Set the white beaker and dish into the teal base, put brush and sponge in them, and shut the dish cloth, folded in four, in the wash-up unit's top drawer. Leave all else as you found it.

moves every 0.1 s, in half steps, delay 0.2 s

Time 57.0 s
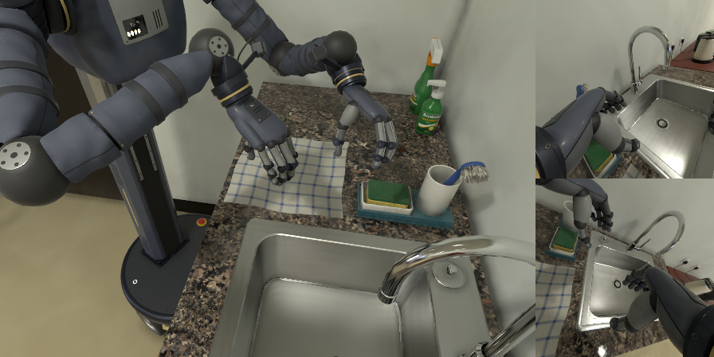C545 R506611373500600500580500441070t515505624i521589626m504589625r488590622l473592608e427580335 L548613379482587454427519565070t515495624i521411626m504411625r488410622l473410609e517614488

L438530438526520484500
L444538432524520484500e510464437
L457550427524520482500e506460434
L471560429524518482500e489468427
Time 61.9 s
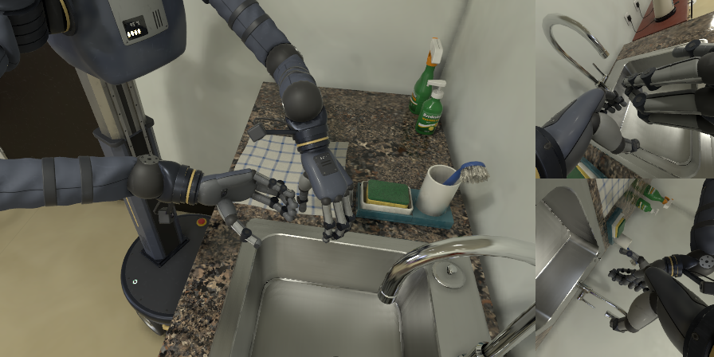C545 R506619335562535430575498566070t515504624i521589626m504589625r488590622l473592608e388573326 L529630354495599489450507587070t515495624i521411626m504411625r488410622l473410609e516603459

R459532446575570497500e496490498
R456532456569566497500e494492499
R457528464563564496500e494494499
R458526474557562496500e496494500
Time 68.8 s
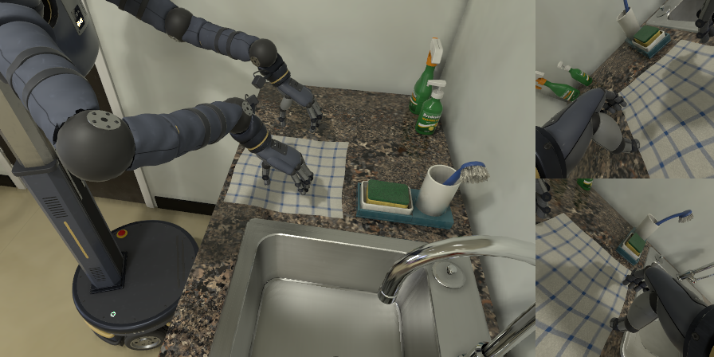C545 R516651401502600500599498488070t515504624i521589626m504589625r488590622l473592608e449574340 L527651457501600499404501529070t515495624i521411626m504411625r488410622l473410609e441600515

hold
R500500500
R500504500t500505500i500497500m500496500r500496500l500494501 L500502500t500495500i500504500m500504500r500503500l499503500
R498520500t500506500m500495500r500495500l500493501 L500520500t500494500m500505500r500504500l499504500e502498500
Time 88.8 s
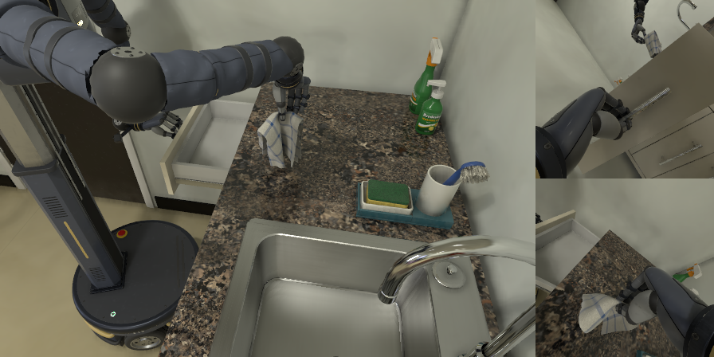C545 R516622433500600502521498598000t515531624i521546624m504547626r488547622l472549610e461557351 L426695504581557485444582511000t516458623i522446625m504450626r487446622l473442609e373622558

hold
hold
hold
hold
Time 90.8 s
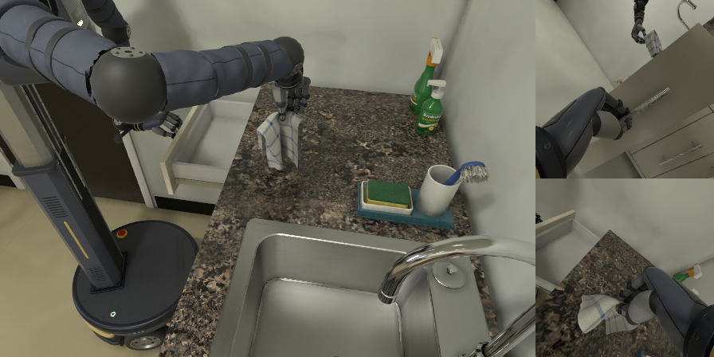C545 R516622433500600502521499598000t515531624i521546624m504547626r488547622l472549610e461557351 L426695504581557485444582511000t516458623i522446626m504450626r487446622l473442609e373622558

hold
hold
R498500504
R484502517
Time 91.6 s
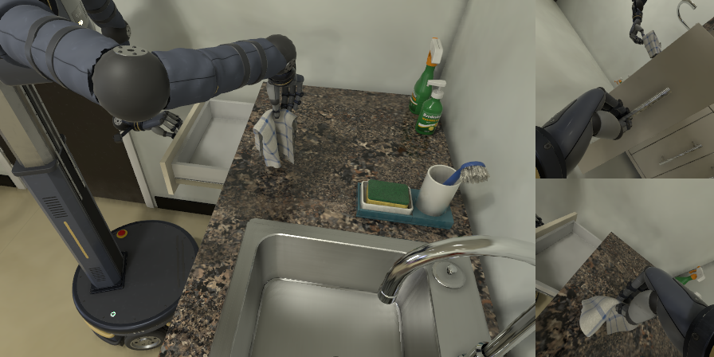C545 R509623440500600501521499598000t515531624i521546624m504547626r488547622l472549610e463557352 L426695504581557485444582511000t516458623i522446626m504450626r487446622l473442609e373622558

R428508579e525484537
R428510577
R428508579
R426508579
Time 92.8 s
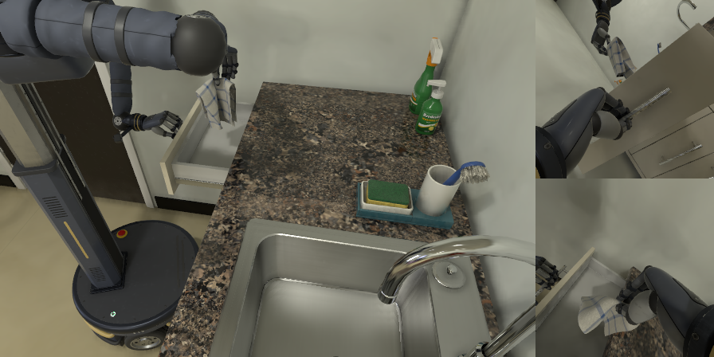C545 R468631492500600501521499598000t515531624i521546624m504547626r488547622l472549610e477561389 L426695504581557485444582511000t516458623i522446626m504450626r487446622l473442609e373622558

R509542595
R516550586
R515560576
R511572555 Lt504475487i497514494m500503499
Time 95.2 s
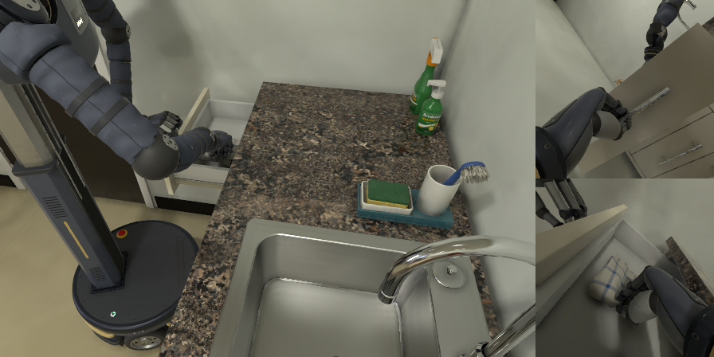C545 R462698480503598517521483596001t515531624i521546624m503548626r488547622l472549610e450613381 L426695504581557486444582511000t515457623i519446626m504450626r487446622l473441609e373622557

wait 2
Lt504476488i501513495m500503498r500503499l500502500
Rt503524491i498490495m501494496r499503500l500503500
Rt501509497i500506500m500508499r499511501l498512501
Rt501492500i501520502m500521501r499523502l498524501
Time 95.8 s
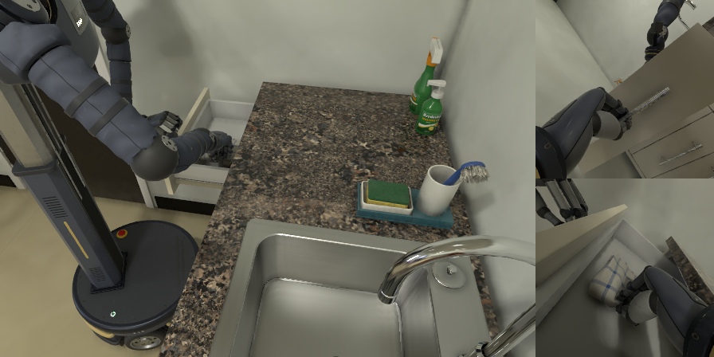C545 R462698480504598517521483596001t515531624i521546624m503548626r488547622l472549610e450613380 L426695504581557486444582511000t516457623i521446626m504450626r487445622l473441609e373622557

R500502500t501484501i502528501m500530502r500522500l499524500
Rt500480502i501525500m501522500r501515499l501515499 Li497512495l499503499
Rt500489501r501509498l501509499
Rt500497500i500505499m500502498r500507499l502505499
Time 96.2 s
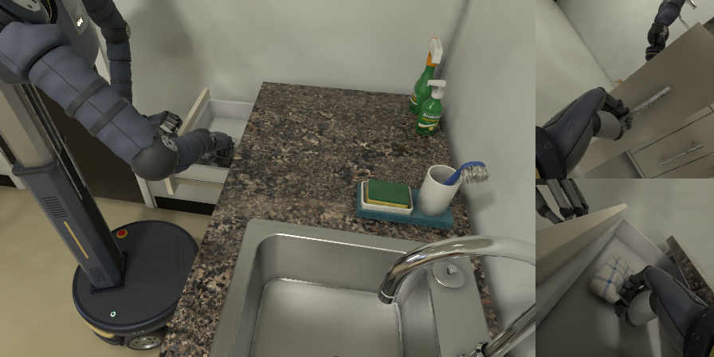C545 R462698480503599517521483596032t515523624i521569626m503572627r487569623l470573610e450613380 L426695504581557486444582511000t516457623i523446626m504450626r487445622l473441609e373622558

Ri500501500
Ri500499500r500502500
hold
R498486500
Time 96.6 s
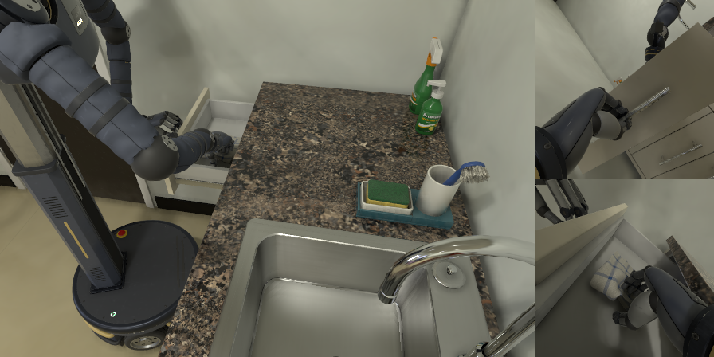C545 R462698480503599517521483596046t515516624i521578625m504577625r487577621l472579609e450613380 L426695504581557486444582511000t516457623i520446626m504450626r487445622l472441609e373622557

R498464498
R500440496
R501422494
R497412490e524456464
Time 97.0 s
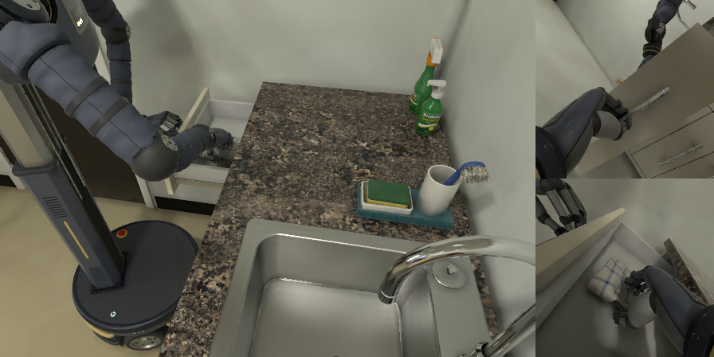C545 R462693479504599517521483596045t515517624i521577625m504577625r487577621l472579609e450612379 L426695504581557486444582511000t516457623i520446626m504450626r487445622l472441609e373622557

R496406482e524450460
R495404471e521446454 Lt503476489i500513495
R492404463e515444447
R492408459
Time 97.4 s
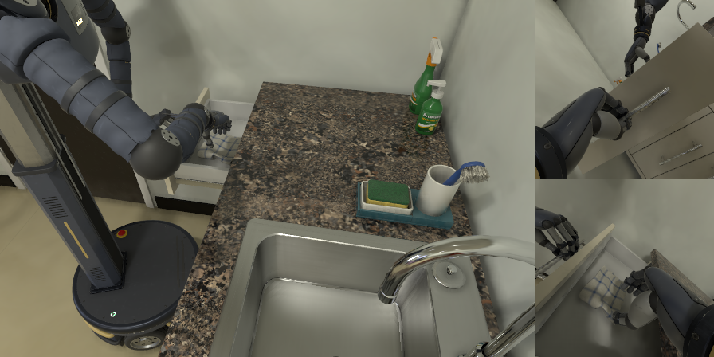C545 R461673476504598517521483596045t515517624i521577625m504577625r487577621l472579609e455603371 L426695504581557486444582511000t516457623i520446626m504450626r487445622l473441609e373622557

R492414459
R493430467
R494452477
R497472486
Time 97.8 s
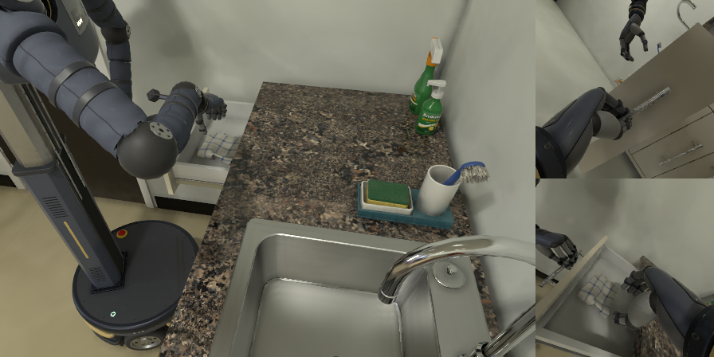C545 R460654467504598517521483596045t515517624i521577625m504577625r487577621l472579609e457591359 L426695504581557486444582511000t516457623i522446626m504450626r487445622l473441609e373622557

hold
R500498500
hold
hold
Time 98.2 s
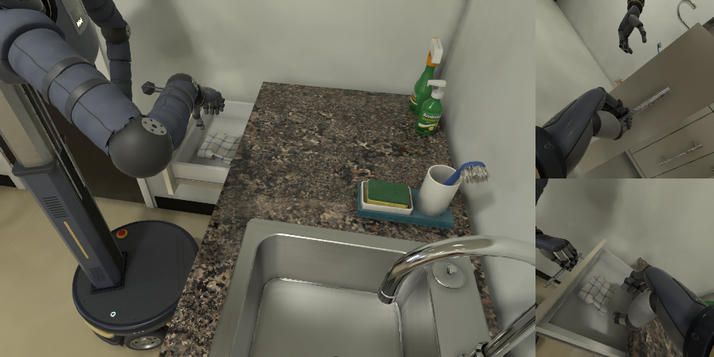C545 R459649465504599517521483596045t515517624i521577625m504577625r487577621l472579609e457587355 L426695504581557486444582511000t516457623i522446626m504450626r487445622l473441609e373622557

L518498496
L543498492
L572496487t502477488i498509496m501506496r501504499l501503499
L594494483t503477489i498514494m501507496r501503499l500500501
L602494480l500499501
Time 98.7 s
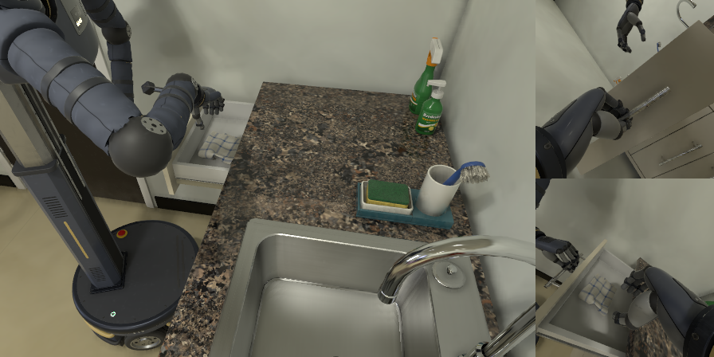C545 R459649465504599517521483596045t515517624i521577625m504577625r487577621l472579609e457587355 L429696504580558485443582511000t515457623i522449625m504451625r487448621l472443608e374622557

L602494482
L598494482t503477489r500501500l500501500
L596494481i497512494e552502479
L596494483e555500475
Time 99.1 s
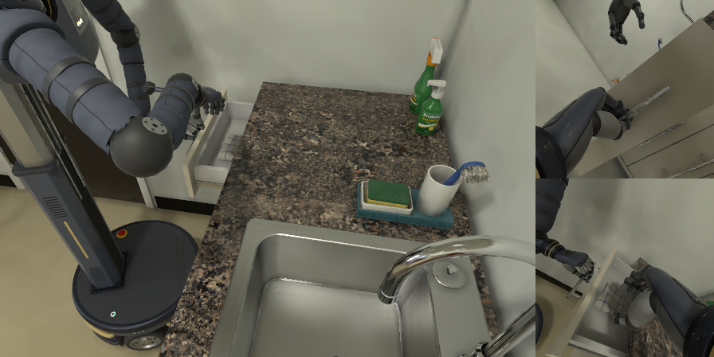C545 R459649465503599517521483596045t515517624i521577625m504577625r487577621l472579609e457587355 L448696500581557485444582510000t515456623i523450625m504453624r488451620l473443609e383624554

L598494482r500501500l500501500
L598494482
L596494481
L586494484r500501500l500501500
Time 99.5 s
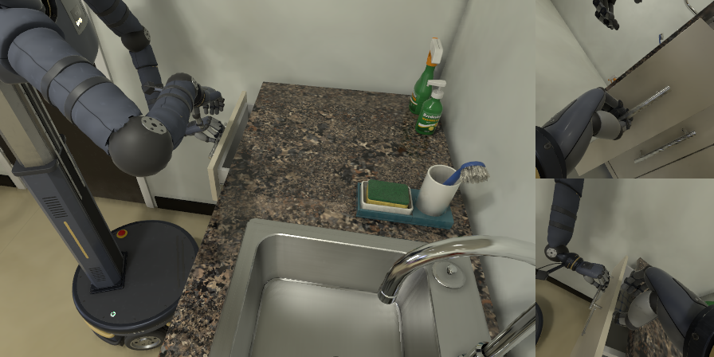C545 R459649465504599517521483596045t515517624i521577625m504577625r487577621l472579609e457587355 L467696497581557485444582510000t515456623i523450625m504453624r488452620l473444609e393625548

L572494487
L553494489
L539494492r500501500l500501500
L531494495
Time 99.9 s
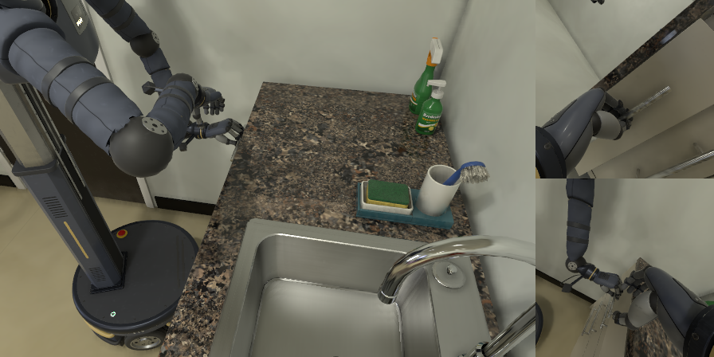C545 R459649465503599517521483596045t515517624i521577625m504577625r487577621l472579609e457587355 L485696494581557485444582510000t515456623i523450625m504453624r488453620l473444609e402625539

L525494494
L514494497r500501500l500502499
hold
hold
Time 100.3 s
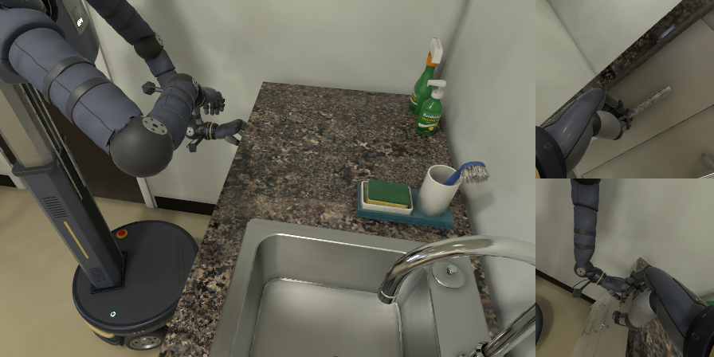C545 R460649465503599517521483596045t515517624i521577625m504577625r487577621l472579609e457587355 L493696492581557485444582510000t515456623i523450625m504454624r488454620l472444609e406625535

Lr500501500
Lt503477489m500504498l501501500
Lt502488494i498504497m500496500r499493501l498496501
Lt500510501i499487501m500485502r498479502l498487501
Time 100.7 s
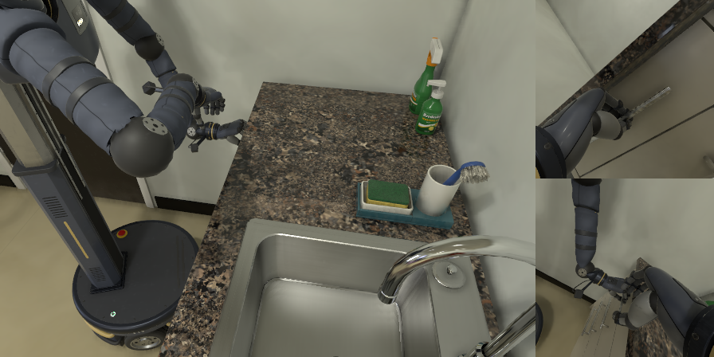C545 R460649465503599517521483596045t515517624i521577625m504577625r487577621l472579609e457587355 L493696492581557485444582511000t515457623i522450625m504454624r488455621l472444609e407625535

Lt500525502i500479501m500475502r499470502l499482501
Lt500527501i500480501m500475501r500480501l501482499
Lt500521500i499484500r502491499l502490499
Lt500508500m500492500r501495499l501494499
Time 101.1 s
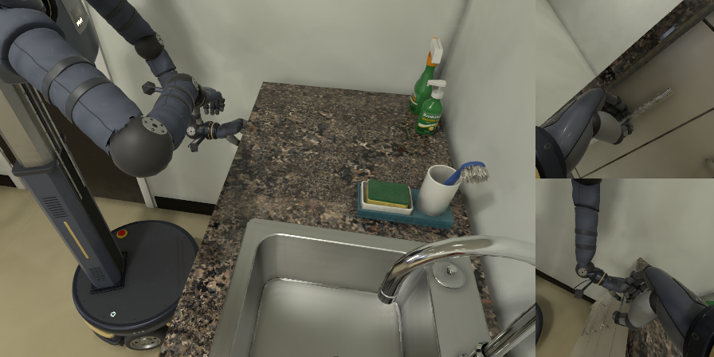C545 R459649465504599517521483596045t515517624i521577625m504577625r487577621l472579609e457587355 L493695492581557485444582510021t515471624i522435625m504435626r486431623l471430610e407625535

Lt500501500m500497500
Ll500498500
Li500498500
L498498500m500498500
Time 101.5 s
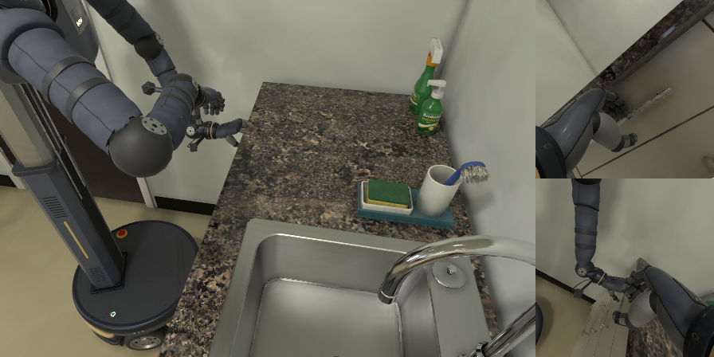C545 R459649465504599517521483596045t515517624i521577625m504577625r487577621l472579609e457587355 L493695492581557485444582510045t515484624i521424625m504424625r487423622l472421609e406625536

L486490501i500498500
L469480505m500499500
L453468507m500501500
L441460508i500501500m500501500
L434454498e466482559
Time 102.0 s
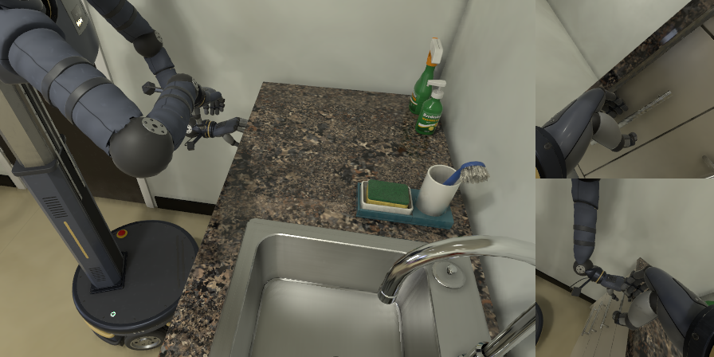C545 R460649465503599517521483596045t515517624i521577625m504577625r487577621l472579609e457587355 L488692493580558486443582511046t515484624i521423625m504424625r487423622l472421609e402623544

L433454485
L442458474
L453464471
L464474476
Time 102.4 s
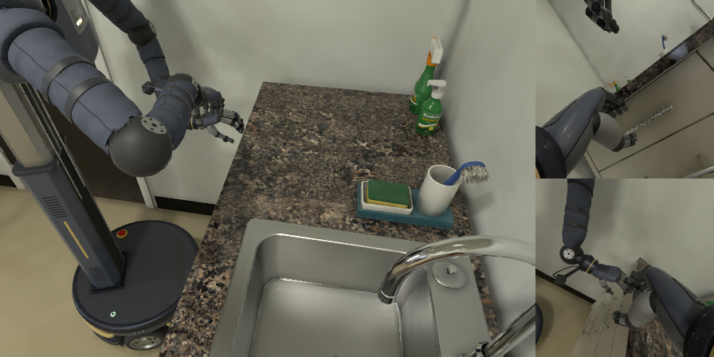C545 R459649465504599517521483596045t515517624i521577625m504577625r487577621l472579609e457587355 L476684492580558486443582510045t515484624i521423625m504423625r487423622l472421609e397621553

L477482484
L489490491
hold
hold
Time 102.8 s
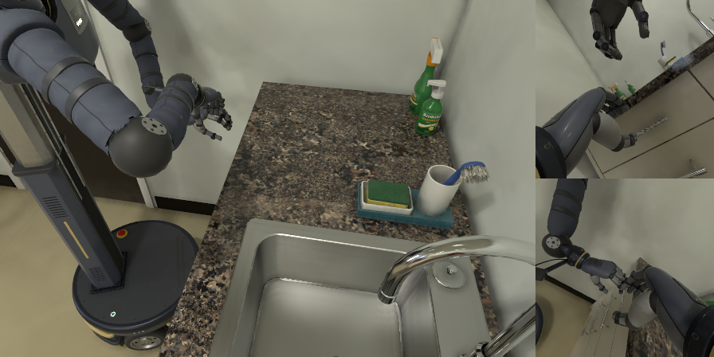C545 R459649465504599517521483596045t515517624i521577625m504577625r487577621l472579609e457587355 L467677487581558486443582510045t515484624i521424625m504423625r487423622l472421609e392620555

hold
L500500500
hold
hold
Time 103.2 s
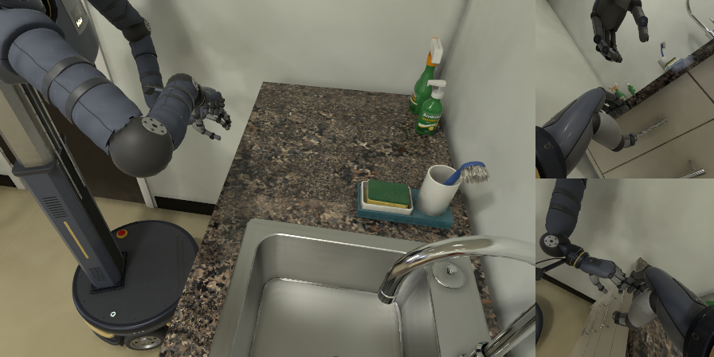C545 R459649465504599517521483596045t515517624i521577625m504577625r487577621l472579609e457587355 L467677487581557485444582510045t515484624i521424625m504423625r487423622l472421609e392620555

hold
hold
hold
hold
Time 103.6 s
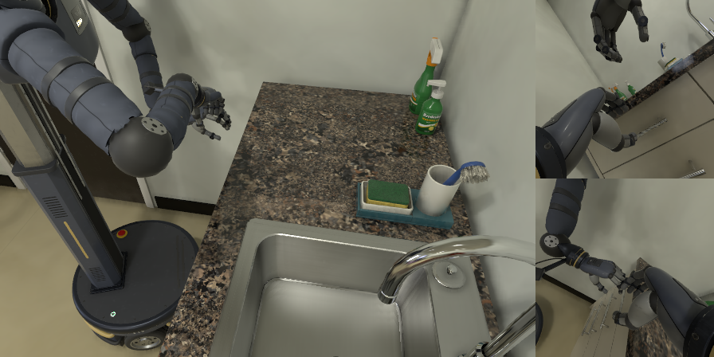C545 R459649465504599517521483596045t515517624i521577625m504577625r487577621l472579609e457587355 L467677487581557485444582510045t515484624i521424625m504423625r487423622l472421609e392620555

done
